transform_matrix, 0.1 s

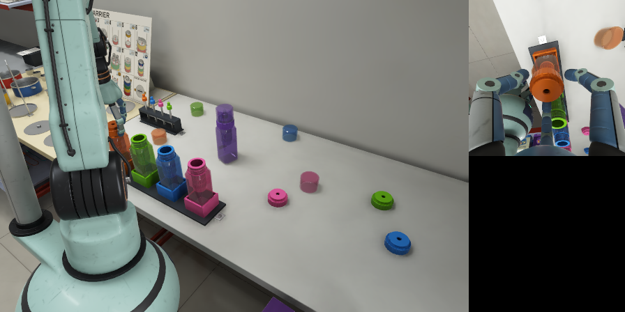R 236 313 163, -1 0 -100, 73 -68 0, 66, tips 0 -41 147, 35 21 147, -36 20 146. Base. Camera -244 -507 671, 64 49 -59, 58 -81 -5
matrix: 0.679 0.734 -0.005 0.236 0.734 -0.679 0.000 0.313 -0.003 -0.004 -1.000 0.163; gripper: 0.066; thumb: 0.000 -0.041 0.147; index: 0.035 0.021 0.147; middle: -0.036 0.020 0.146
base: 0.000 0.000 0.000

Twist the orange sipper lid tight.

matrix: 0.228 0.974 -0.001 0.236 0.974 -0.228 0.002 0.312 0.002 -0.002 -1.000 0.163; gripper: 0.067; middle: -0.036 0.021 0.146
